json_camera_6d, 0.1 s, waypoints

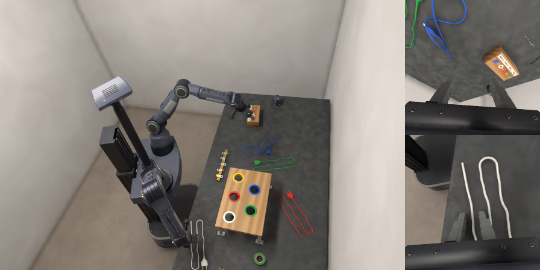R -66 587 1645, 17 33 93, 99 -6 -16, 24. L 302 -125 1868, 50 35 79, -54 -59 60, 64. Camera 2440, -15 -63 -76
{"right": {"position": [-0.066, 0.587, 1.645], "rotation": [-0.005, -0.943, 0.334, 0.986, -0.060, -0.155], "gripper": 0.024}, "left": {"position": [0.302, -0.125, 1.868], "rotation": [-0.677, 0.727, 0.111, -0.537, -0.592, 0.602], "gripper": 0.064}}

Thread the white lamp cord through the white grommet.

{"right": {"position": [-0.065, 0.594, 1.653], "rotation": [-0.004, -0.941, 0.337, 0.986, -0.061, -0.156], "gripper": 0.024}, "left": {"position": [0.302, -0.125, 1.868], "rotation": [-0.679, 0.725, 0.116, -0.531, -0.594, 0.604], "gripper": 0.064}}
